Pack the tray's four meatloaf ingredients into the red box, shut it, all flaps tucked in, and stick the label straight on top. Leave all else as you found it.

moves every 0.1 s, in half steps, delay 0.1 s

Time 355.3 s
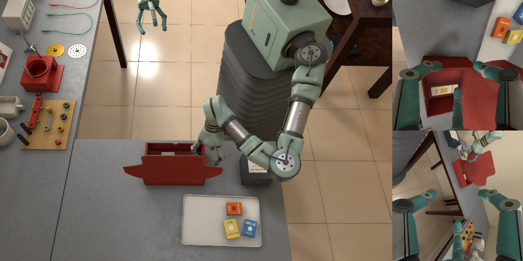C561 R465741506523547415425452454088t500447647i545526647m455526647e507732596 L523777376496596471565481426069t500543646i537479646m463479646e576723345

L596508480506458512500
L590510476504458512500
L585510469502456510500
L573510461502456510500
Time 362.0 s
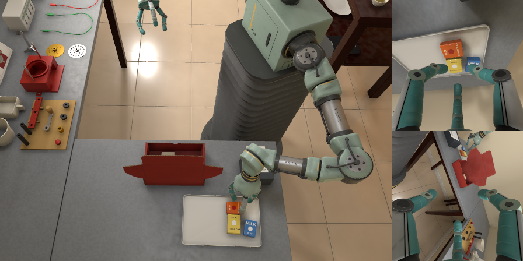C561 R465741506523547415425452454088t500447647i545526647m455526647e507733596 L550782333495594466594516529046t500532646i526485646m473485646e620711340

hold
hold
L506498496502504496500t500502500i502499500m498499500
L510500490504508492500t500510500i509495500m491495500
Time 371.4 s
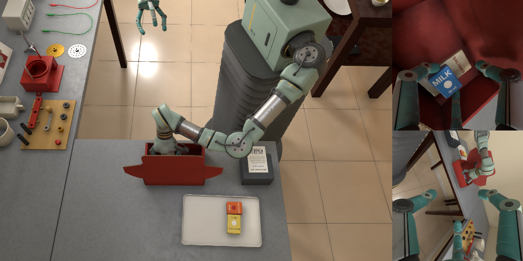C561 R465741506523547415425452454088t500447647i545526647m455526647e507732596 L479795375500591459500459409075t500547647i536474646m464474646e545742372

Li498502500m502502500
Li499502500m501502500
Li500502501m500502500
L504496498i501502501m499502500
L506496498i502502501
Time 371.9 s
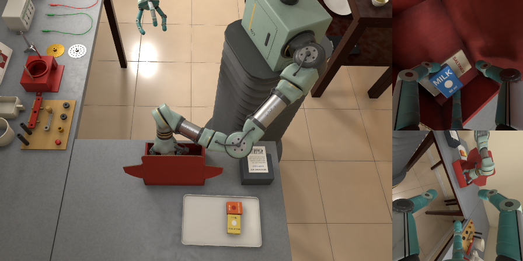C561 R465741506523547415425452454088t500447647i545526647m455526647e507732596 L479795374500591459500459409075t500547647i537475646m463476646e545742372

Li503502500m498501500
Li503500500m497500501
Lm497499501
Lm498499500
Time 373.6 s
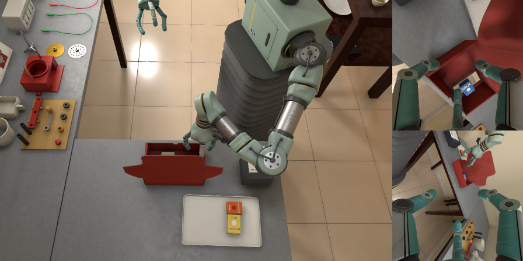C561 R465741506523547415425452454088t500447647i545526647m455526647e507732596 L515777380493595469502469405078t500547647i541476647m459477646e566729350

L627502468
L617506448506500498500e639496468
L603506428502502498500
L590506410500504498500
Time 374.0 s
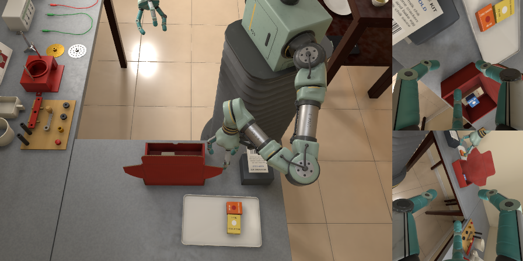C561 R465741506523547415425452454088t500447647i545526647m455526647e507732596 L537778374493596473502474404078t500547647i541476647m459477646e589726342

L574506395496506498500
L562506387492506498500
L544508381490506498500
L526512378488506498500
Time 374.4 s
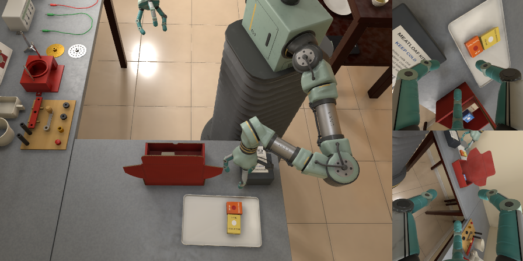C561 R465741506523547415425452454088t500447647i545526647m455526647e507732596 L550780355493595471499471404078t500547647i541476647m459477646e614719340

L506518376488506498500
L490520378488504496500
L478522382488502496500
L468522387488502496500
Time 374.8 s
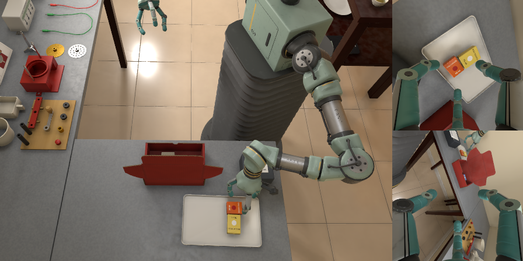C561 R465741506523547415425452454088t500447647i545526647m455526647e507733596 L550784330495593464495464407078t500547647i541476647m459477646e622715341

L468520403490502496500
L475514430492500496500
L485506458
hold
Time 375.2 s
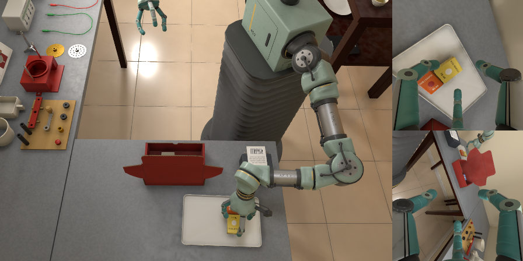C561 R465741506523547415425452454088t500447647i545526647m455526647e507733596 L546787315497592460494460409078t500547647i541476647m459477646e617719341

hold
hold
L502498502
hold
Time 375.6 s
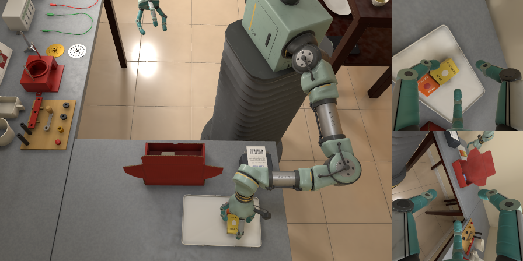C561 R465741506523547415425452454088t500447647i545526647m455526647e507732596 L545787314497591459494459409078t500547647i541476647m459477646e616720341

L502506502
L500516502
L500532502
L500550502
L502556500
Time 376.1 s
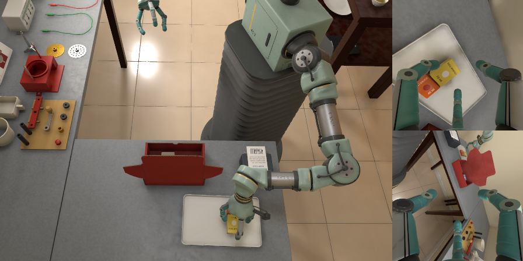C561 R465741506523547415425452454088t500447647i545526647m455526647e507732596 L545790314497591459494459409078t500547647i541476647m459477646e616721341

L502554502
L502542502
L502526502
L502512500
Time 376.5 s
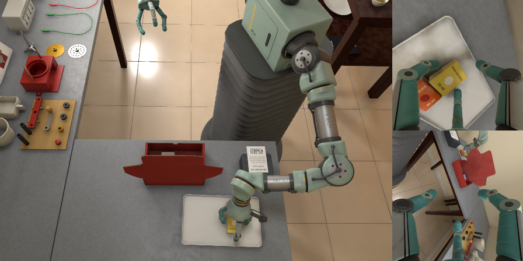C561 R465741506523547415425452454088t500447647i545526647m455526647e507732596 L545801314497591459494459409078t500547647i541476647m459477646e614726342

hold
hold
L502498502
Lt500492500i493504500m507504500
Lt500488500i490506500m510506500
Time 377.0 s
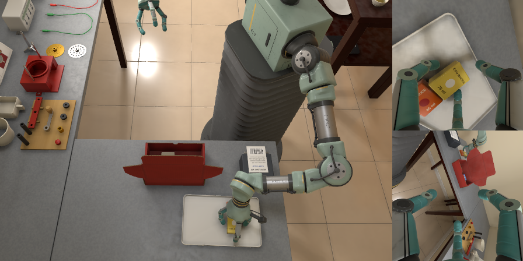C561 R465741506523547415425452454088t500447647i545526647m455526647e507732596 L545802314497591459494459409078t500547647i541476647m459477646e614727342

Lt500488500i490506500m510506500
Lt500499500i498501500m501501500
Lt500495499i493504498m506503499
Lt500492498i490506497m510505498
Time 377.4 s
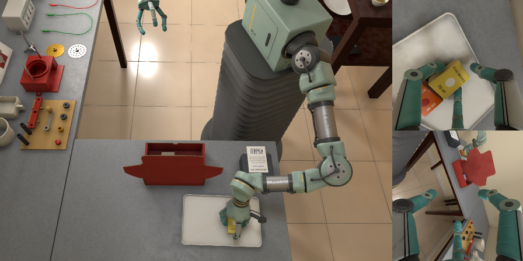C561 R465741506523547415425452454088t500447647i545526647m455526647e507732596 L545802314497591459494459409059t500537647i533481647m467481647e614727342

Lt500489497i487507496m513507496
Lt500493498m512506497
Lm511504497
hold
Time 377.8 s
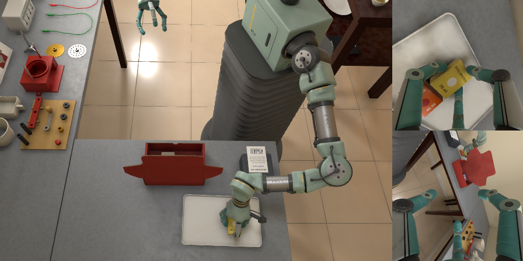C561 R465741506523547415425452454088t500447647i545526647m455526647e507732596 L545802314497591459494459409047t500527644i530486646m469486646e614727342

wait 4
L500496502
hold
hold
hold
L502488502
L502474504
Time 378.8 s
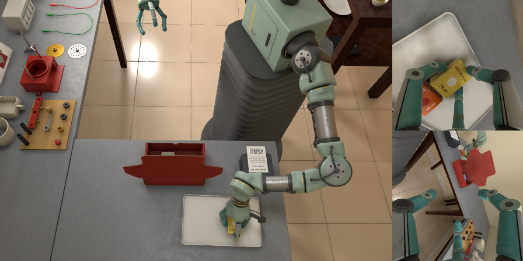C561 R465741506523547415425452454088t500447647i545526647m455526647e507732596 L545802314497591459494459409046t500527644i530486646m469486646e614727342

L508456514500494502500
L513442530504490504500
L523436556508480508500
L531434579510474512500
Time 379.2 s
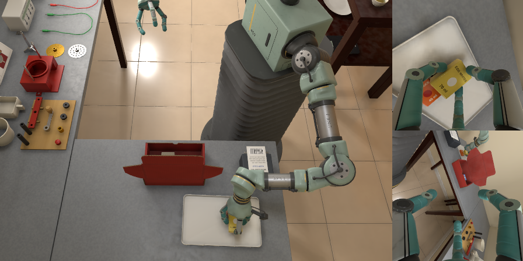C561 R465741506523547415425452454088t500447647i545526647m455526647e507732596 L545796316497591460497460409046t500527644i530486646m469486646e615724341

L536438597512468514500
L538442605514464514500
L534450607516462514500
L528456609516460514500
